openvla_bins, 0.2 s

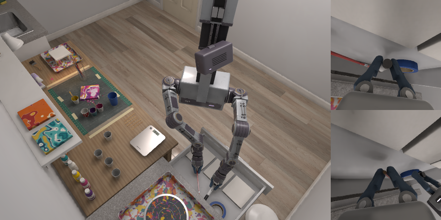R 211 409 1580, 0 96 29, 100 -1 0, 5. L 307 490 1519, -36 85 38, 79 49 -37, 14. Base. Camera 1529, 0 -61 -80

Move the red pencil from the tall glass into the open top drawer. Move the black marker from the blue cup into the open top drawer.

128 135 134 128 128 128 1 127 135 135 128 128 128 0 128 128 128
